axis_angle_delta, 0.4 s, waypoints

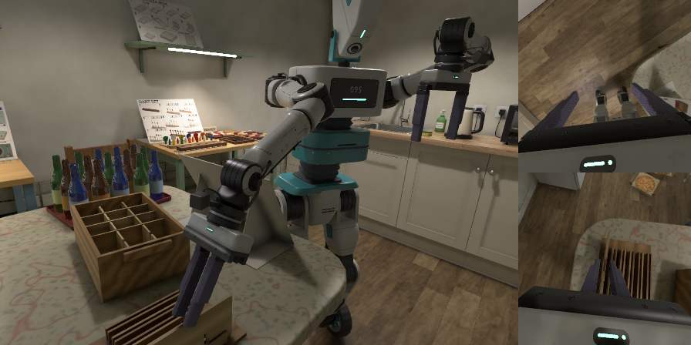R 547 -654 858, 20 -46 -87, -92 -40 0, 22. L 439 37 1129, 0 0 -100, 0 -100 0, 128. Base. Camera 994 -726 1250, -87 39 -28, 40 92 4

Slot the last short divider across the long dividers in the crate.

right position: -0.1 -0.1 -4.1; rotation: 0.20 0.80 -0.56 0.1; gripper: 0.0
left position: 0.0 0.0 0.0
base: 0.0 0.0 0.0
